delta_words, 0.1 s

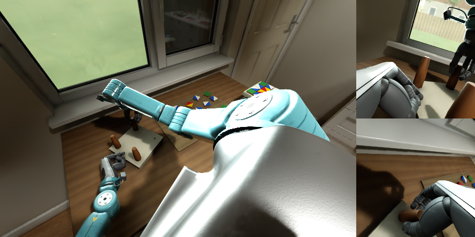R -224 522 472, -12 96 -26, 40 29 87, 30, tips 17 25 124, 22 70 124, 4 70 125. L -249 572 320, 32 46 83, 89 16 -43, 0, tips 21 -44 80, 17 -49 125, 6 -43 74. Base. Head -57 47. Camera 1383, 0 73 69, 100 0 0

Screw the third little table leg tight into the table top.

R left 1 down 1 tipnear 1 ccw 27 open 3t499498500i499501501m500501501 L left 3 down 10 near 1 tipnear 1t501499500i496486502m500500500 B500500500
